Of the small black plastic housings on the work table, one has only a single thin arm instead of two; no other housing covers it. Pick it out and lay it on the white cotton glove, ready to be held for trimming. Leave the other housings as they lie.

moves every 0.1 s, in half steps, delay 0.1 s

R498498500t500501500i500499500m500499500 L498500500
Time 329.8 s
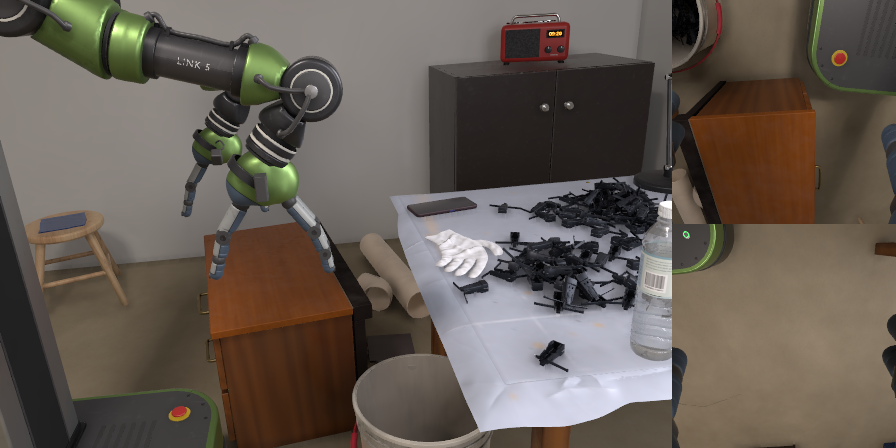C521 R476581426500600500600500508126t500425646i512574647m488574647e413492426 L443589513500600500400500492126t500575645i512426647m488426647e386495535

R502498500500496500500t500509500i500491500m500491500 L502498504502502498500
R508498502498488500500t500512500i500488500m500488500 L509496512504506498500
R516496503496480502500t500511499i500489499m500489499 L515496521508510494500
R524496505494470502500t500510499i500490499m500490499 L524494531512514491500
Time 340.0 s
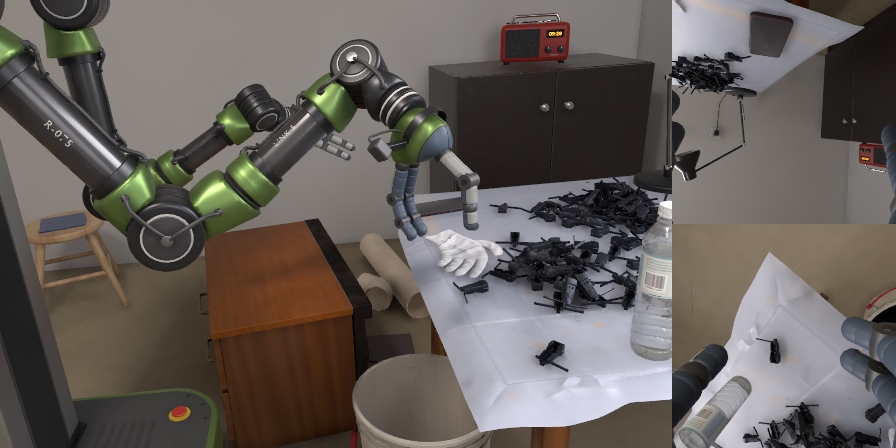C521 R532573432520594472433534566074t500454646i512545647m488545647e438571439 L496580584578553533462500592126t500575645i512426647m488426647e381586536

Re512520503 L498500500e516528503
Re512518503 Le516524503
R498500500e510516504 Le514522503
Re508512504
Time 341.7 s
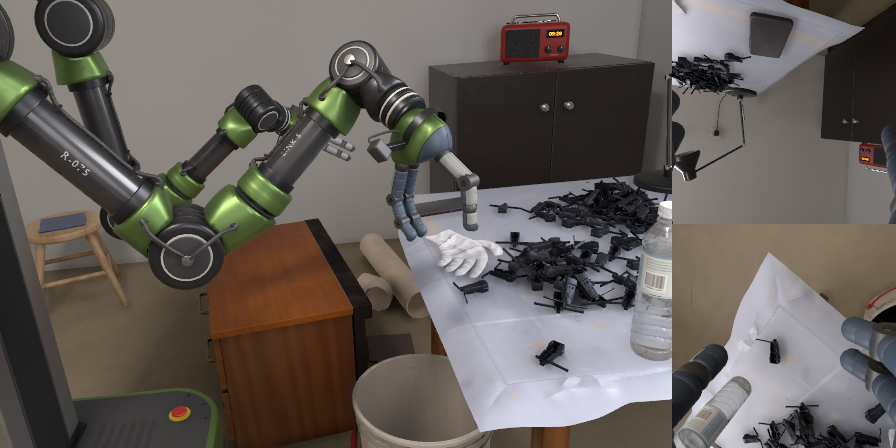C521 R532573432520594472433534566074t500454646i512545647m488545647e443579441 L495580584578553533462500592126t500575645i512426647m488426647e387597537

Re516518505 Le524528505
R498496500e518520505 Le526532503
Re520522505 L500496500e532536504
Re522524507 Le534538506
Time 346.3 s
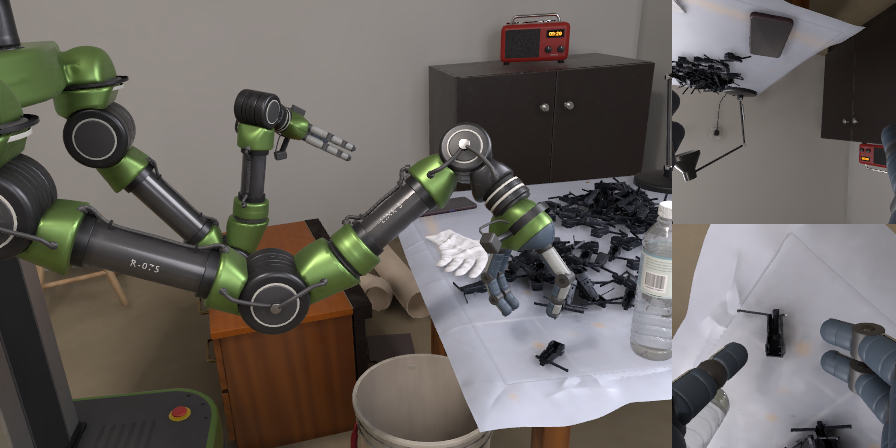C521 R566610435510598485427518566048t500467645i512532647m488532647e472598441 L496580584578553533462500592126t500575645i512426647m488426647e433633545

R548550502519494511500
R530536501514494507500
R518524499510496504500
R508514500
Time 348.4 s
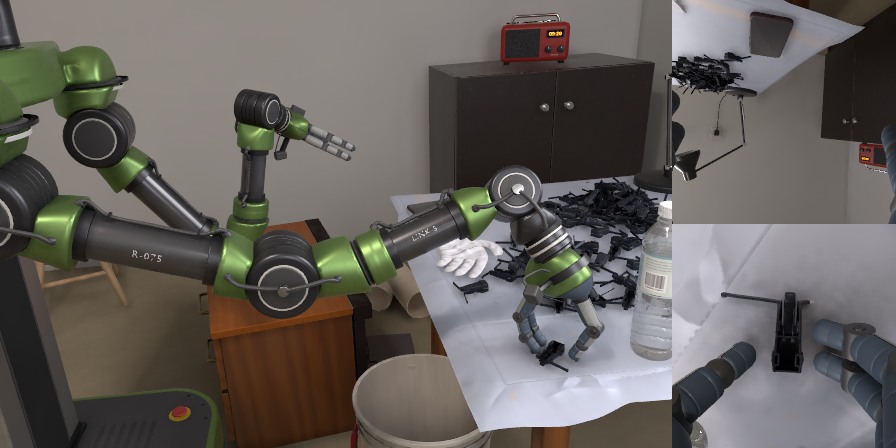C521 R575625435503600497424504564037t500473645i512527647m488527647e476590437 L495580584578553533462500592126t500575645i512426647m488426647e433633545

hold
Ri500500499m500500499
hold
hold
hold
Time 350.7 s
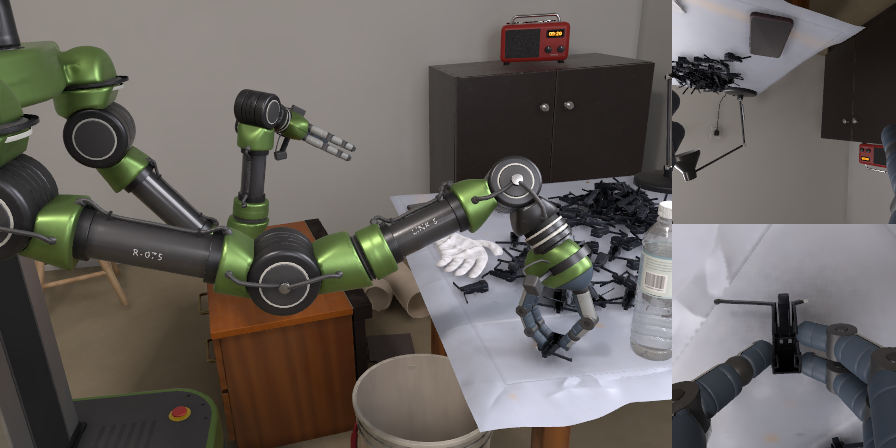C521 R575621435503600498424504564014t500485645i512516646m488516646e477589437 L496580584578553533462500592126t500575645i512426647m488426647e433633545

R495454518
R497474512
hold
hold
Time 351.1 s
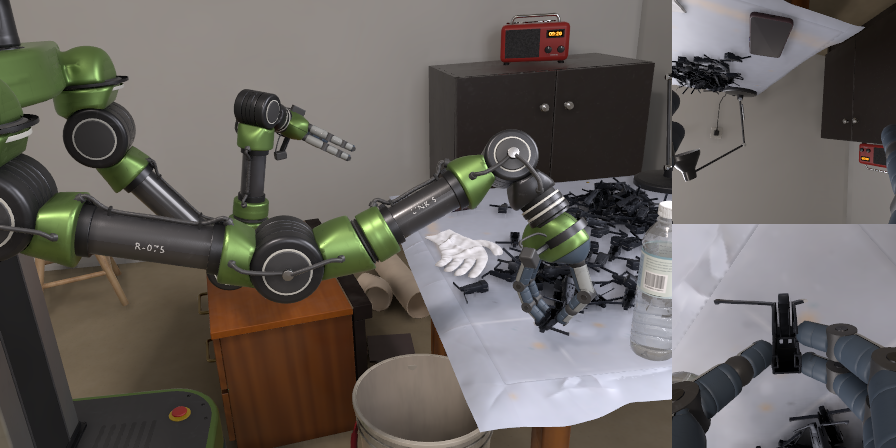C521 R574613438503600497424504564014t500485645i512516646m488516646e478585439 L496580584578553533462500592126t500575645i512426647m488426647e433633545

R498496502
R495494518500496500500
R490490541500490500500
R485486569500484500500
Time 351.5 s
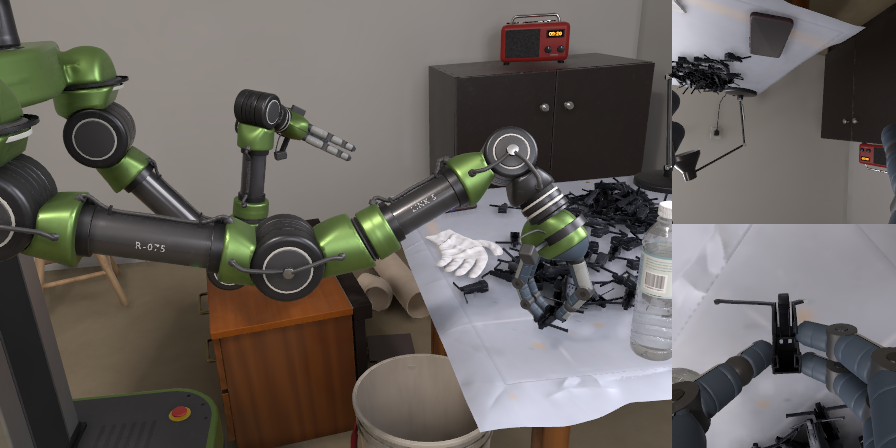C521 R574613440503600497423504563014t500485645i512516646m488516646e478585440 L496580584578553533462500592126t500575645i512426647m488426647e433633545

R480484589500480498500
R477482609500476498500
R476484619502474498500
R474486625502474498500
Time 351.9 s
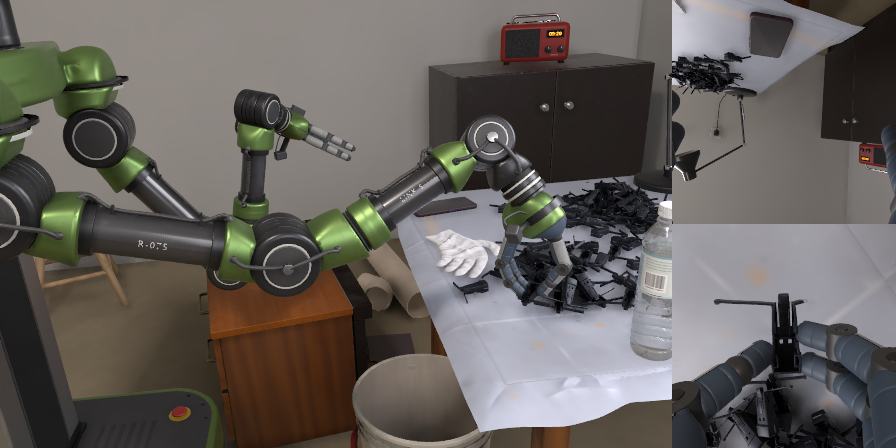C521 R571610456504600498416505554014t500485645i512516646m488516646e476587446 L496580584578553533462500592126t500575645i512426647m488426647e433633545

R474488627502474498500
R474490627500474498500
R474492627500474500500
R474496627500472498500
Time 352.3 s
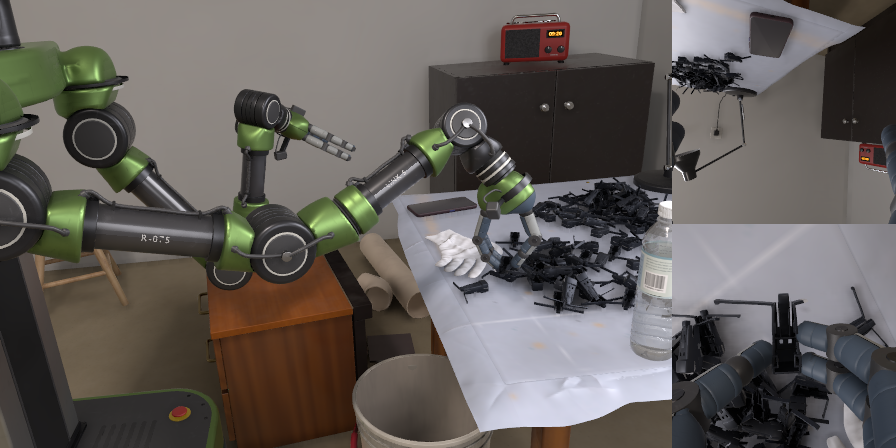C521 R567608478505600499408505540014t500485645i512516646m488516646e473586456 L496580584578553533462500592126t500575645i512426647m488426647e433633545

R474498627502472498500
R474502627502470498500
R474504625502468498500
R474510625502464498500
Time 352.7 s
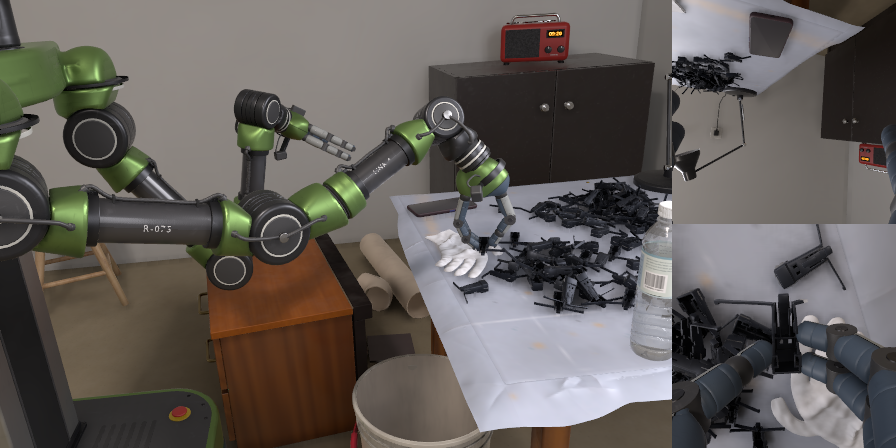C521 R563608500506600500403506523014t500485645i512516646m488516646e470583466 L496580584578553533462500592126t500575645i512426647m488426647e433633545

R474514623502462498500
R476520615502458496500
R479528603502458496500
R482532583502462496500
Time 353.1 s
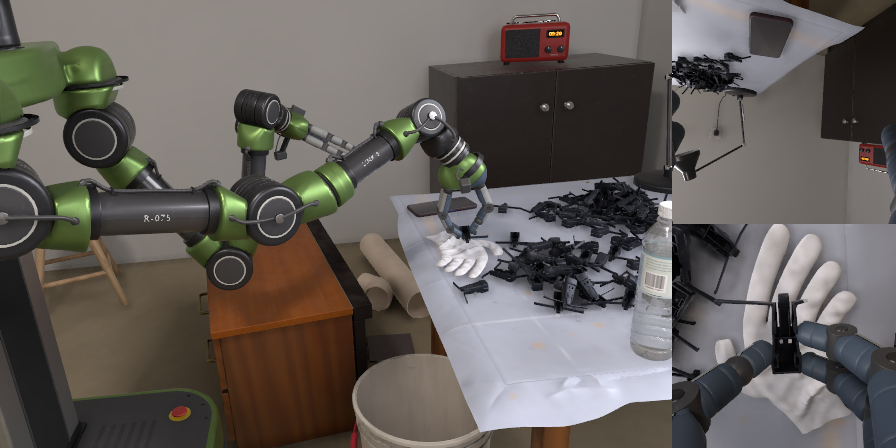C521 R558612522507600502400507500014t500485645i512516646m488516646e467579475 L496580584578553533462500592126t500575645i512426647m488426647e433633545

R485536563502470498500
R490542543500482498500
R493546528
R495540514
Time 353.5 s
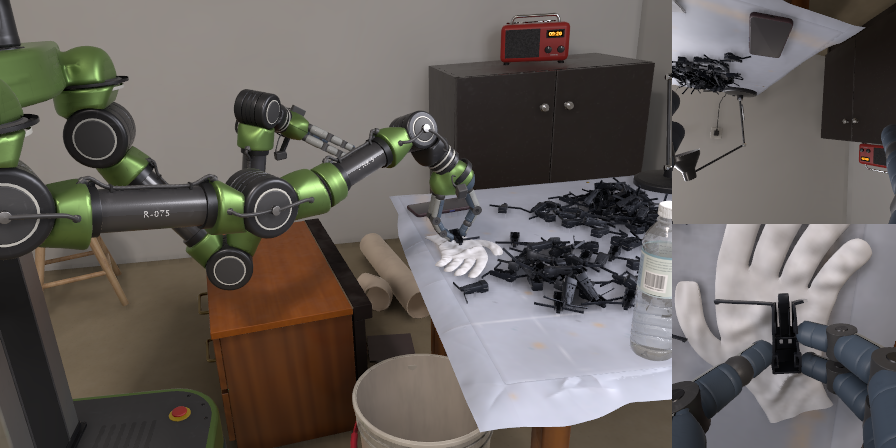C521 R556618533508600503402508484014t500485645i512516646m488516646e465577479 L496580584578553533462500592126t500575645i512426647m488426647e433633545

R496532504
R498518500502500500500
hold
hold
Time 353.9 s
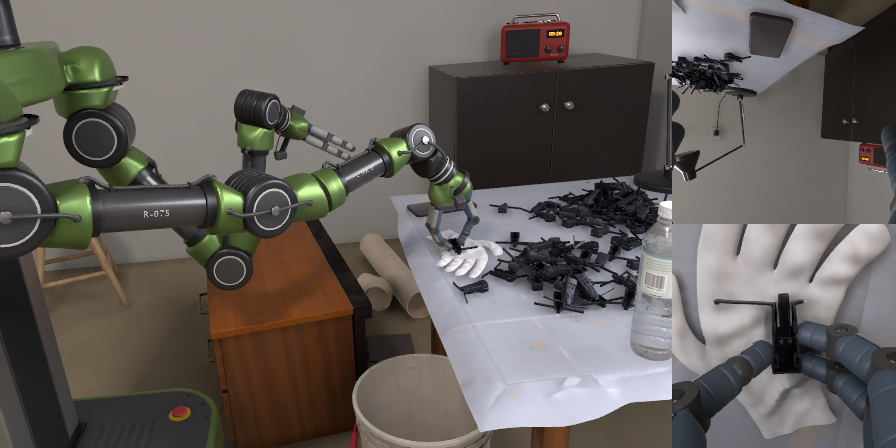C521 R556624534508600503402509483014t500485645i512516646m488516646e464577479 L496580584578553533462500592126t500575645i512426647m488426647e433633545

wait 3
R498498496
hold
hold
R496498496
hold
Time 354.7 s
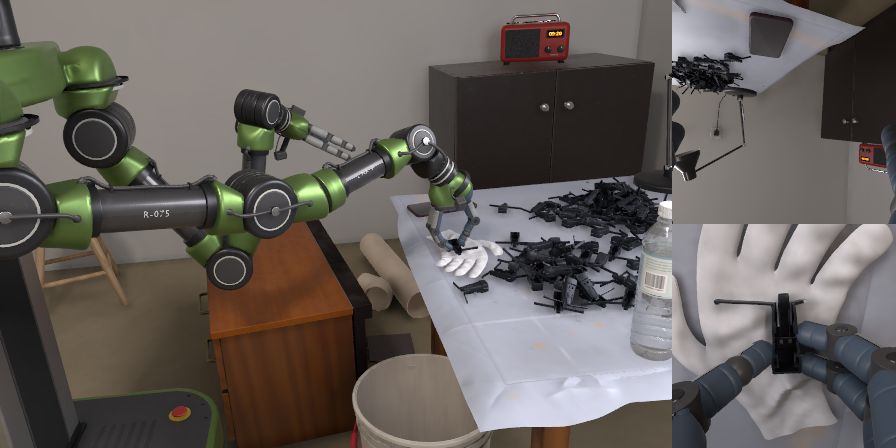C521 R556624534508600504402509483014t500485645i512516646m488516646e464578479 L496580584578553533462500592126t500575645i512426647m488426647e433633545

hold
hold
R498498498t500507498i500494498m500493498
R498500498t500502499i500498499m500498499
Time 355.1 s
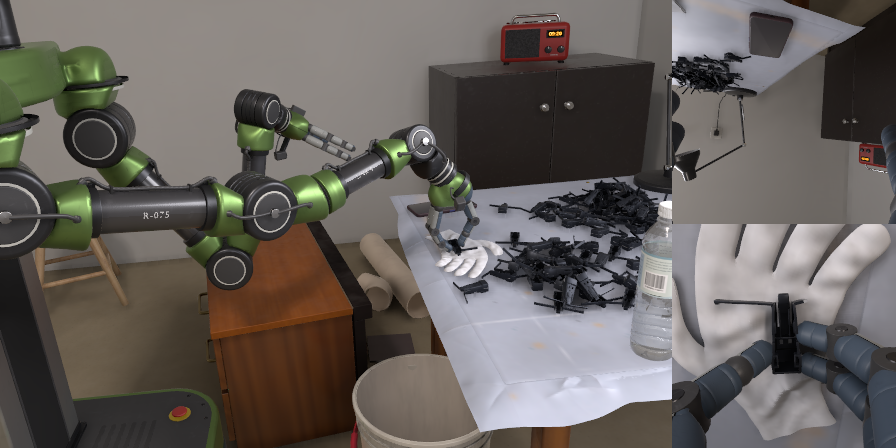C521 R556624534508600504402509483014t500485645i512516646m488516646e464578479 L496580584578553533462500592126t500575645i512426647m488426647e433633545

Rt500499500i500501500m500501500
R498496498t500498500i500502500m500502500
R498488498t500497500i500503500m500503500
R498476496t500496500i500504500m500504500
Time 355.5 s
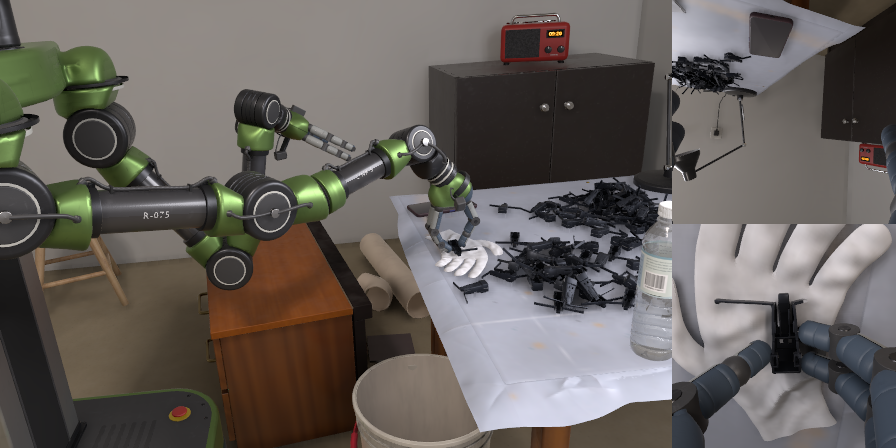C521 R556624534508600504402509483018t500483645i512518647m488518647e464578479 L496580584578553533462500592126t500575645i512426647m488426647e433633545

R494456490t500488500i500511500m500511500
R489438485t500485500i500513500m500513500
R483420471
R474410457
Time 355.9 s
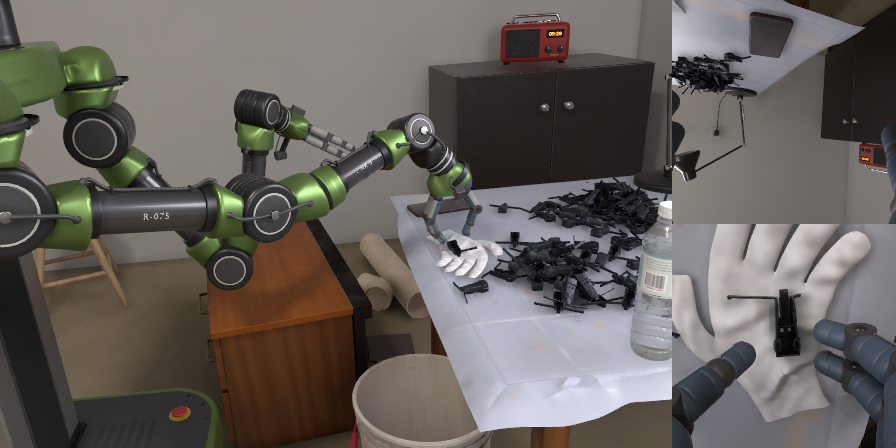C521 R555617533508600504402509483042t500470646i512529647m488529647e464579479 L496580584578553533462500592126t500575645i512426647m488426647e433633545

R465408444
R461414436t500499500
R465430440
R470448451
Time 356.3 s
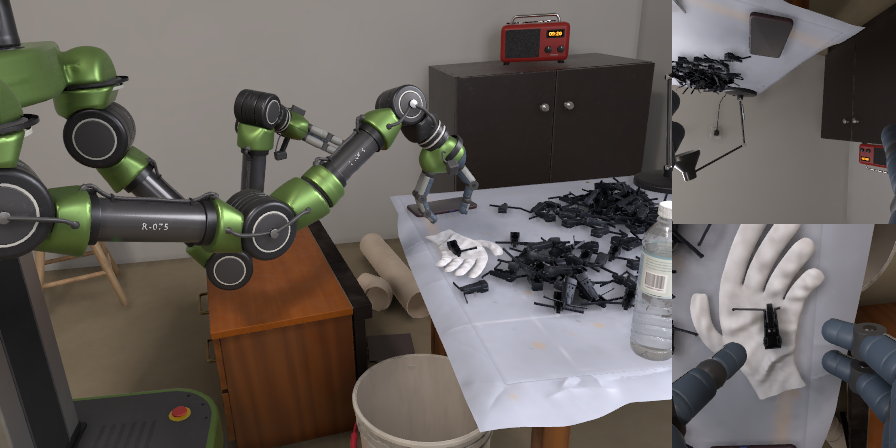C521 R550601523509600504402509483049t500466645i512533647m488533647e463586476 L496580584578553532462500592126t500575645i512426647m488426647e433633545

R480470469
hold
hold
hold
